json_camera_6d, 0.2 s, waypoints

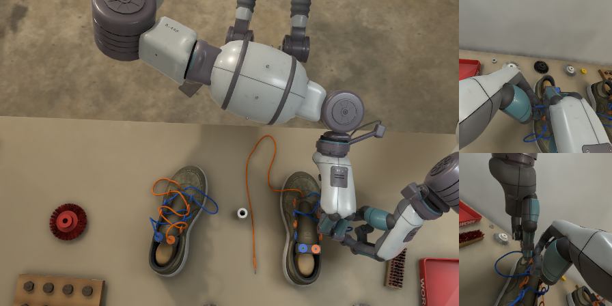R 203 157 877, -12 70 71, -2 71 -71, 0, tips 24 48 133, 29 64 136, 9 56 79. L 242 157 873, -64 -5 76, -5 -99 -11, 3, tips 21 -41 153, 24 -75 155, 9 -54 93. Base. Camera 1023, -1 -27 -96
{"right": {"position": [0.203, 0.157, 0.877], "rotation": [0.993, 0.101, 0.067, -0.024, 0.708, -0.706], "gripper": 0.000, "thumb": [0.024, 0.048, 0.133], "index": [0.029, 0.064, 0.136], "middle": [0.009, 0.056, 0.079]}, "left": {"position": [0.242, 0.157, 0.873], "rotation": [-0.764, 0.114, -0.636, -0.055, -0.992, -0.112], "gripper": 0.003, "thumb": [0.021, -0.041, 0.153], "index": [0.024, -0.075, 0.155], "middle": [0.009, -0.054, 0.093]}, "base": [0.000, 0.000, 0.000]}

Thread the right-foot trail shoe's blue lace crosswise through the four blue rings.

{"right": {"position": [0.203, 0.157, 0.877], "rotation": [0.993, 0.100, 0.067, -0.024, 0.708, -0.706], "gripper": 0.000, "thumb": [0.027, 0.058, 0.127], "index": [0.030, 0.057, 0.131], "middle": [0.009, 0.056, 0.078]}, "left": {"position": [0.242, 0.157, 0.875], "rotation": [-0.763, 0.114, -0.636, -0.055, -0.992, -0.112], "gripper": 0.003, "thumb": [0.021, -0.041, 0.153], "index": [0.024, -0.076, 0.155], "middle": [0.009, -0.054, 0.093]}, "base": [0.000, 0.000, 0.000]}
